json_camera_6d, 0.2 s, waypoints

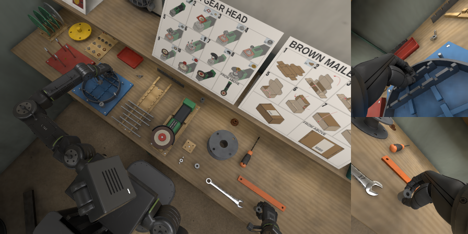R 389 431 872, -2 34 94, 50 -81 30, 17, tips 12 24 104, 20 54 105, 5 52 105, -8 36 47, -18 35 42. L -389 -247 1115, 2 28 96, -53 82 -22, 0, tips 13 -33 104, 21 -45 105, 6 -46 105, -8 -36 47, -18 -35 43. Base. Camera 1013, 2 -34 -94
{"right": {"position": [0.389, 0.431, 0.872], "rotation": [-0.865, -0.476, 0.157, 0.501, -0.810, 0.304], "gripper": 0.017, "thumb": [0.012, 0.024, 0.104], "index": [0.020, 0.054, 0.105], "middle": [0.005, 0.052, 0.105], "ring": [-0.008, 0.036, 0.047], "little": [-0.018, 0.035, 0.042]}, "left": {"position": [-0.389, -0.247, 1.115], "rotation": [0.846, 0.508, -0.165, -0.534, 0.815, -0.225], "gripper": 0.000, "thumb": [0.013, -0.033, 0.104], "index": [0.021, -0.045, 0.105], "middle": [0.006, -0.046, 0.105], "ring": [-0.008, -0.036, 0.047], "little": [-0.018, -0.035, 0.043]}, "base": [0.000, 0.000, 0.000]}

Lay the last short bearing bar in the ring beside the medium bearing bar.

{"right": {"position": [0.389, 0.431, 0.871], "rotation": [-0.865, -0.476, 0.156, 0.501, -0.810, 0.304], "gripper": 0.002, "thumb": [0.014, 0.043, 0.097], "index": [0.019, 0.043, 0.102], "middle": [0.005, 0.043, 0.101], "ring": [-0.008, 0.036, 0.047], "little": [-0.018, 0.035, 0.042]}, "left": {"position": [-0.390, -0.247, 1.114], "rotation": [0.845, 0.508, -0.165, -0.534, 0.815, -0.226], "gripper": 0.002, "thumb": [0.013, -0.032, 0.104], "index": [0.021, -0.047, 0.105], "middle": [0.005, -0.048, 0.105], "ring": [-0.008, -0.036, 0.046], "little": [-0.018, -0.035, 0.043]}, "base": [0.000, 0.000, 0.000]}
